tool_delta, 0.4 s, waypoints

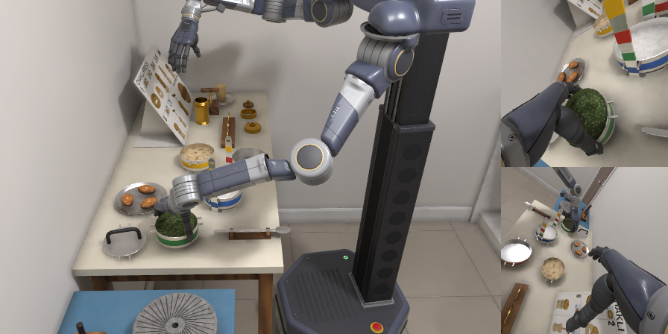R -205 561 1460, 0 100 -1, -29 0 -96, 96, tips 13 -27 114, 21 121 114, 4 122 116, -13 122 113, -28 116 93. L -208 847 965, -2 100 3, 56 4 -83, 96, tips 17 16 121, 21 -113 120, 3 -113 122, -13 -110 120, -28 -105 102. Base. Camera 883, 0 56 83, 100 1 0

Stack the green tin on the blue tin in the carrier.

R500500500500500500500t501499499i500500500m500500500r500500500l500501498 L501499495501499500500t498456502i499529507m501519503r500509502l500501501 B500500500
